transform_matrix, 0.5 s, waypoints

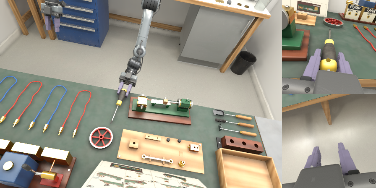R 357 -280 166, 42 0 -91, 0 -100 0, 40. L 583 189 18, 98 -8 -19, -8 -100 0, 36. Base. Camera 1140 293 768, -61 -1 -79, -18 98 13
right matrix: 0.907 -0.001 0.421 0.357 -0.002 -1.000 0.002 -0.280 0.421 -0.002 -0.907 0.166; gripper: 0.040
left matrix: 0.187 -0.082 0.979 0.583 -0.017 -0.997 -0.080 0.189 0.982 -0.002 -0.188 0.018; gripper: 0.036
base: 0.000 0.000 0.000

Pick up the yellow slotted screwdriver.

right matrix: 0.907 -0.007 0.421 0.357 -0.010 -1.000 0.005 -0.280 0.421 -0.009 -0.907 0.166
left matrix: 0.195 -0.083 0.977 0.584 -0.018 -0.997 -0.081 0.189 0.981 -0.001 -0.196 0.017; gripper: 0.022
